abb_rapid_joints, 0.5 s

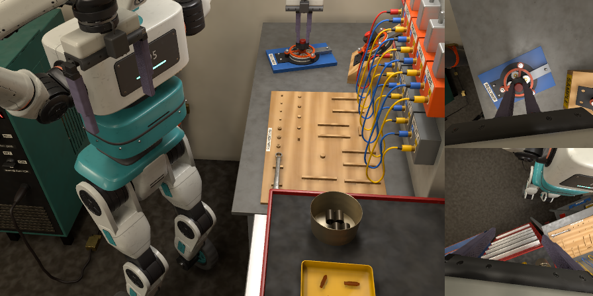R joints 159 42 -116 94 -39 111 -130, 330 -230 450, 0 0 -100, 0 100 0, 128. L joints 93 119 -93 80 89 -89 -99, 140 727 91, 0 0 -100, 86 50 0, 22. Torso joints 389. Base. Camera 944 -629 954, -51 55 -66, 77 63 -7
T_ROB_R: MoveAbsJ [159.2,41.6,-115.7,94.2,-39.0,110.8,-129.7], vmax, fine, tool0;
T_ROB_R: g_MoveTo 128.0;
T_ROB_L: MoveAbsJ [92.8,118.8,-93.4,79.7,88.8,-88.8,-98.7], vmax, fine, tool0;
T_ROB_L: g_MoveTo 22.3;
Set_torso [389.1];
Set_base [0.0,0.0,0.0];

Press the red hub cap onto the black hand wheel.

T_ROB_R: MoveAbsJ [159.1,41.3,-115.7,94.0,-39.0,110.7,-129.6], vmax, fine, tool0;
T_ROB_L: MoveAbsJ [93.1,118.5,-95.2,79.3,89.1,-87.2,-98.8], vmax, fine, tool0;
T_ROB_L: g_MoveTo 0.0;
